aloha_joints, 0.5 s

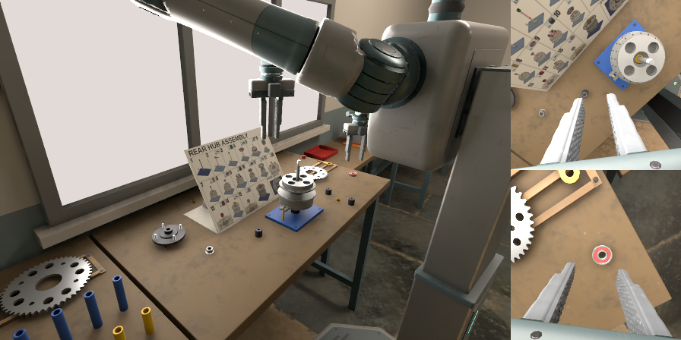R joints 93 69 -124 118 -104 62 -98, 458 -415 95, -1 1 -100, -50 -86 0, 57. L joints 119 40 -114 137 102 -71 63, 414 169 326, 1 -1 -100, -47 -88 0, 32. Torso joints 864. Base. Camera -228 752 579, 71 -58 -40, -63 -78 1
[2.080, 0.701, -1.987, 2.398, 1.776, -1.239, 1.099, 0.25, 1.623, 1.200, -2.165, 2.052, -1.814, 1.080, -1.710, 0.45, 0.864, 0.000, 0.000, 0.000]

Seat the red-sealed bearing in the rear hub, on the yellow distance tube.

[2.112, 1.060, -2.138, 2.343, 1.692, -1.330, 1.164, 0.25, 1.493, 1.177, -2.139, 1.962, -1.875, 0.993, -1.732, 0.45, 0.865, 0.000, 0.000, 0.000]
